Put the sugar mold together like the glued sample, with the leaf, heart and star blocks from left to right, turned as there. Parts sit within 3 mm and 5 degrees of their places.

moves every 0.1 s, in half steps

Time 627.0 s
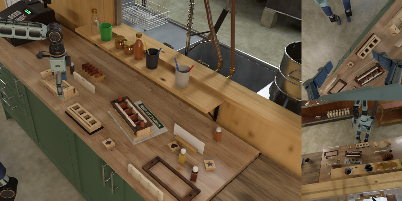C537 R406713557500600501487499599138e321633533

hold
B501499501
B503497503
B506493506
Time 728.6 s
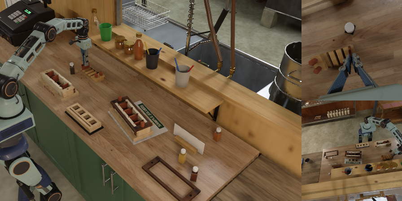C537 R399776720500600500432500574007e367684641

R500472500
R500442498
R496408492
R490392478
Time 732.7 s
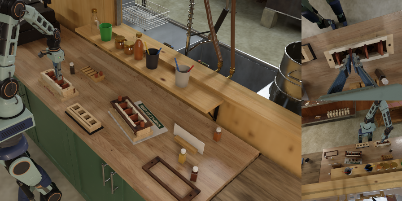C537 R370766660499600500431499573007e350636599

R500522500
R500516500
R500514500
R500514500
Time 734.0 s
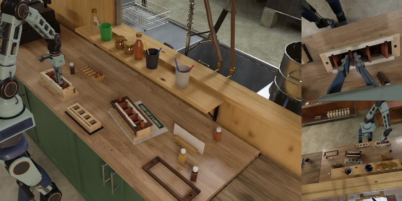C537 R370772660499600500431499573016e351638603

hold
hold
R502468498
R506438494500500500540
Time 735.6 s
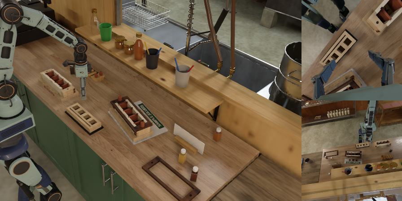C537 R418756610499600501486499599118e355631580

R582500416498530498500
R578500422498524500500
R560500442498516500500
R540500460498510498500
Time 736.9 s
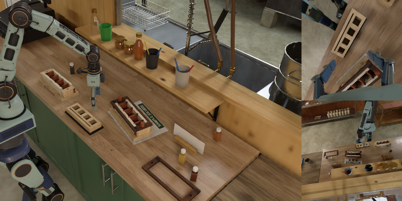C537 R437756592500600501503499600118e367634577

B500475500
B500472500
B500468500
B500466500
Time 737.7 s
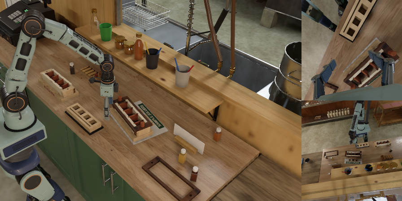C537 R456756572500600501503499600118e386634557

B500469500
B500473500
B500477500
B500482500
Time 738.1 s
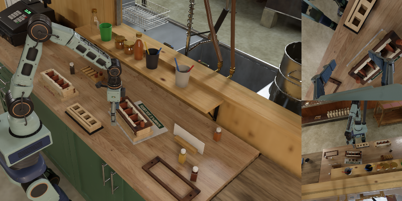C537 R465756563500600501503499600118e395634549

B500487500
B500493500
hold
hold
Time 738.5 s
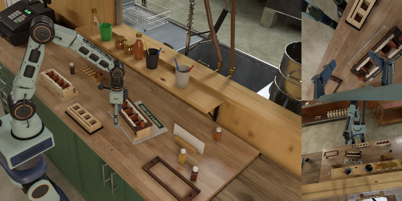C537 R467756560500600501503499600118e397634546

hold
hold
R528500472500506500500
R558500442500514500500
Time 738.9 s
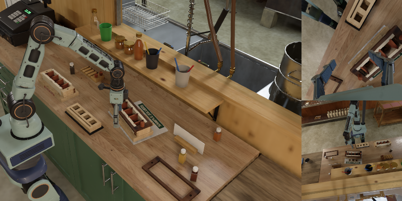C537 R469756558500600501505499600118e398635546

R578502420500524500500
R588502412500530500500
R590500408500532500500
R592502406500534500500
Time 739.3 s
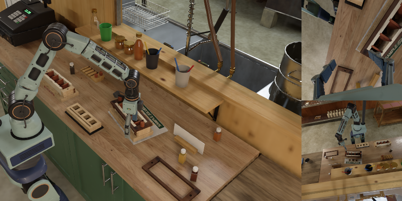C537 R487756540499600501525499597118e412642544

R592502406498536498500
R592502406498538498500
R592500406498538498500
R592502406500536498500
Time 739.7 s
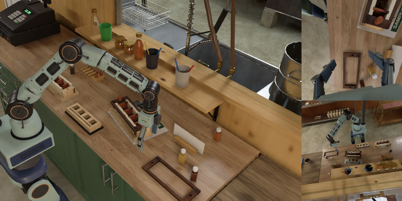C537 R508756519499600500551500586118e429654538

R592508406500534498500
R590518408498532498500
R582542418498526498500
R568564432500520498500
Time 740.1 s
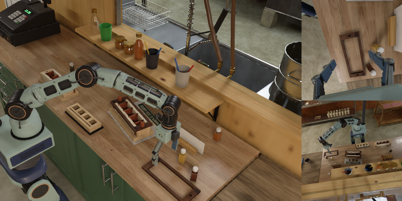C537 R526760500498600500570501572118e445676526

R544576458500512496500
R522574480
R508554496
R504536500
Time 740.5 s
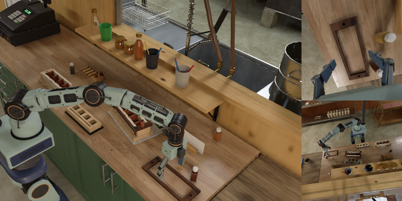C537 R532775493499600500573500568118e450691519

R502520502
R500512502
R502504502
hold
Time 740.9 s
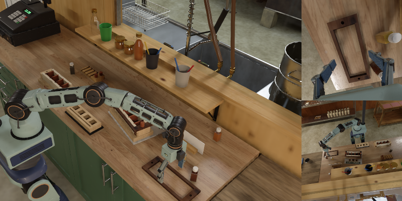C537 R532778494500600500573500568119e450691520

hold
R500500500
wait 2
R500518498
R502534498
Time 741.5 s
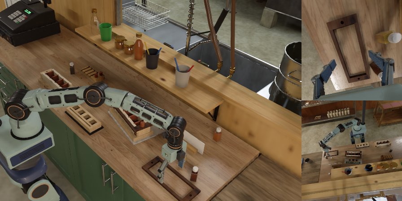C537 R533780494500600500573500568118e451692520

R502540498
R502534500
R500522500
R500512500
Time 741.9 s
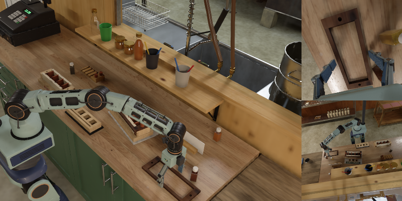C537 R533787493500600500573500568118e452696519

R500506500
hold
hold
R500500498500500500477
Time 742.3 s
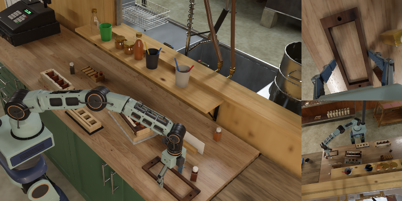C537 R533788493500600500573500568119e452696519

hold
hold
hold
hold
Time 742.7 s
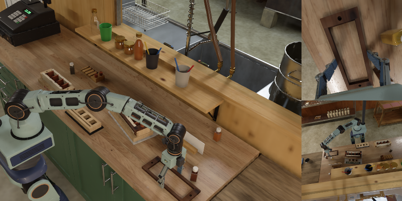C537 R533788493500600500573500568107e452697519

hold
R500460500
R498420502
R492390508
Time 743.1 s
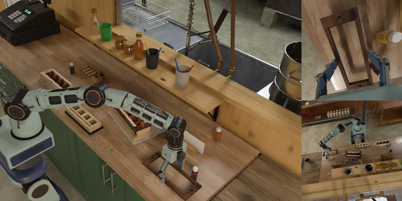C537 R533776494500600500573500568107e451692520

R480390520
R460406542
R438432566
R420462582
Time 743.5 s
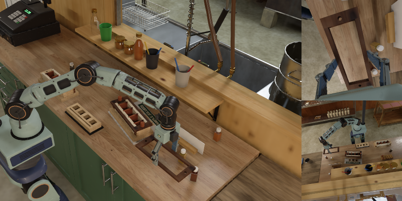C537 R523759504501600500573499568107e442671528

R412484590
R410496592
R408498592
R410500592
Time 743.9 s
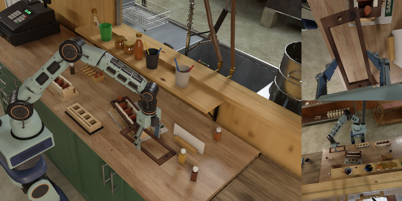C537 R503758524501600500574499568107e426652541

R410500592
R410500592
R410498592500498502500
R410498590
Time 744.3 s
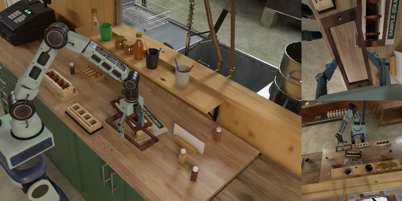C537 R483758544501600500573499568107e410641548

R410498592
R412500590
R420500582
R438500564
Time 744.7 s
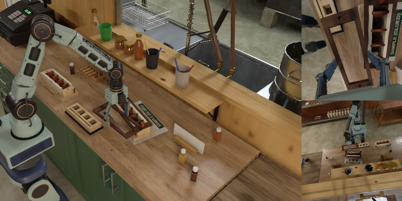C537 R467758561501600500573500568107e396635551

R458498544
R480500522
R494500506
hold
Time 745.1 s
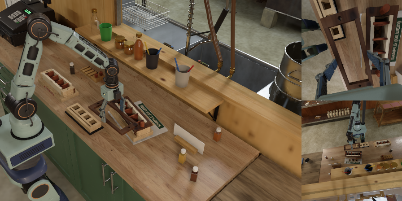C537 R461758567500600500573500568107e393634551

hold
hold
B500504500
B500510500
B500517500
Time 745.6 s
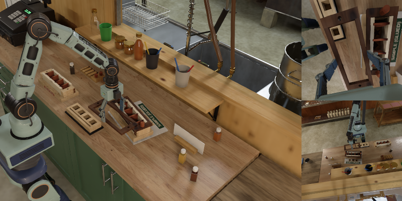C537 R460758568500600500573500568107e392634553

B500523500
B500528500
B500531500
B500533500
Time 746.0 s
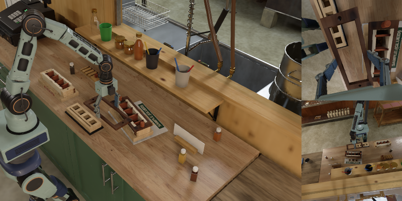C537 R452758576500600500573500568107e384634561

B500534500
B500533500
B500530500
B500525500
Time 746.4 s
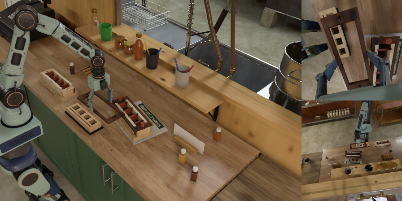C537 R442758587500600500573500568107e374634571

B500521500
B500515500
B500508500
hold
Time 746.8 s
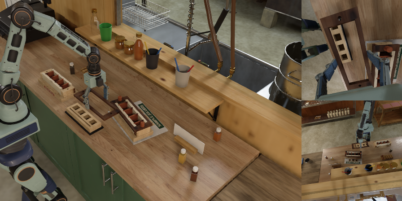C537 R437758592500600500573500568107e369634576

hold
hold
hold
hold
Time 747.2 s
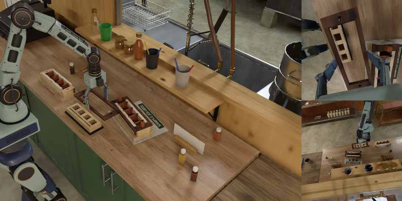C537 R437758591500600500573500568107e369634576

R474500528
R444498556
R422498578
R414498588
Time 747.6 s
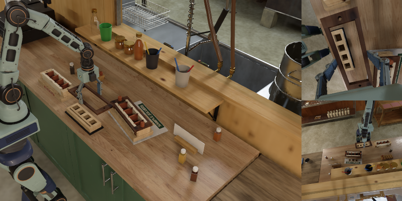C537 R424758604500600500573500568107e363632576

R410500592
R410500592
R410500592
R410500592
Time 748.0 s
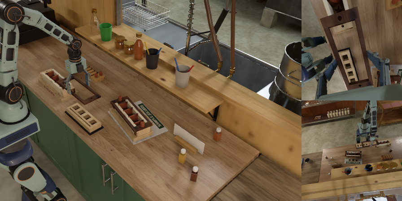C537 R405758624500600500573500568107e356631578

R408500592
R410498592
R412498592
R412502592500500500500
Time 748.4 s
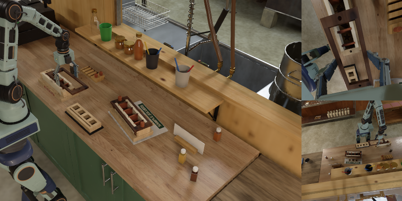C537 R385758644500600500573500568107e351632584

R412506592
R412510588
R426516574
R444524556
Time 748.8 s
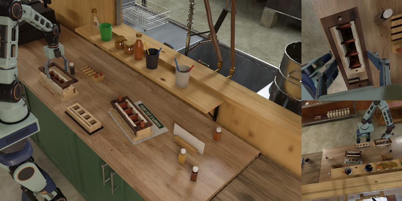C537 R368761662501600499573500568107e347636595

R470526532
R488524514
R498516504
R502510500
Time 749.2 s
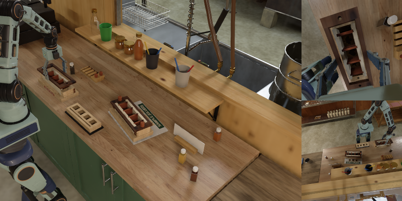C537 R365765665500600500573500568107e346639600

R502508500
R500506500
hold
R500500498
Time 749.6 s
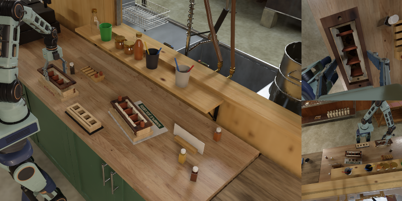C537 R365766665500600500573500568107e346639601

hold
R500500500
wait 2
R500504498
R500508498502502502500
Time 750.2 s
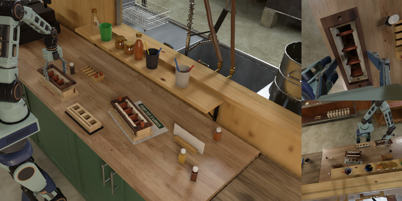C537 R365767665500600500573500568107e346639601

R500510498
R500506498
R500506500
R500508500
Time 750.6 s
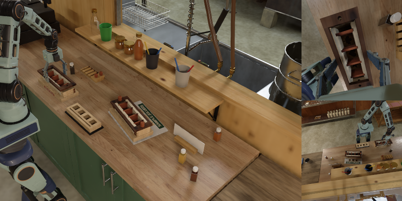C537 R365769665499600501574500567107e347640602

R500510500
R500512500
R500512500
R500512500
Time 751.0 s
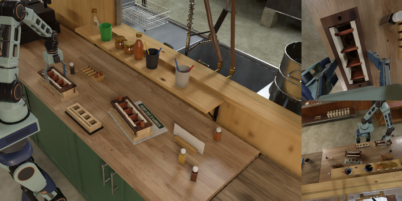C537 R365771665499600501574500567107e347641603

hold
hold
R500504500500498500511
hold
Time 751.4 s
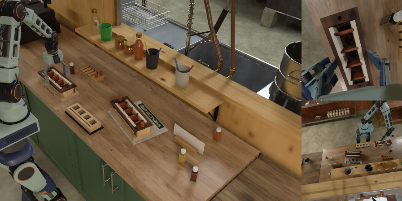C537 R365772665499600501574500568108e347641603

hold
hold
hold
hold
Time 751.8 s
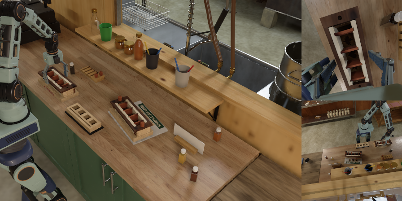C537 R365772665499600501573500568118e347641604

R504466502
R512434506500498500460
R538426516500482500460
R568442530498462500460
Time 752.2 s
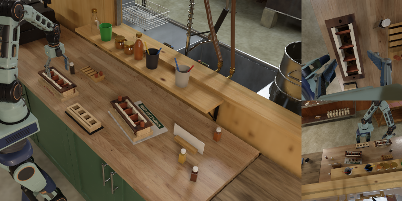C537 R370759667499600501566500575106e348638599

R588466540498440500460
R594486540500424500460
R590496538500416500460
R586500538500414500461
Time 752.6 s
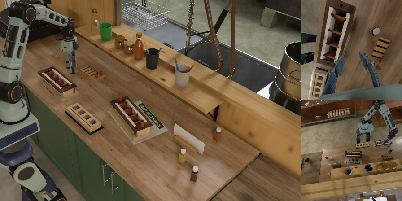C537 R390756676499600500515500599050e358643604

R584502538500414500500
R584502536502416500500
R590506538502414500500
R592514540502418500500
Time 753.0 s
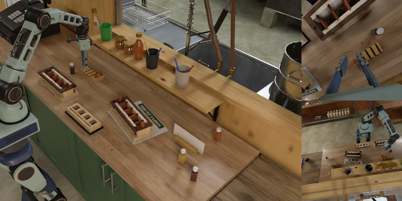C537 R409757684499600499453500588033e372652610

R582524536502438498500
R564532528502460498500
R538532518502480498500
R516528508
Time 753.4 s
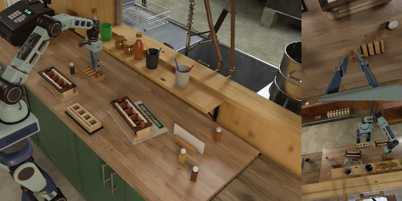C537 R421764689500600500431500573033e382664616

R502518502
R500510500500500500500
R500506500
hold
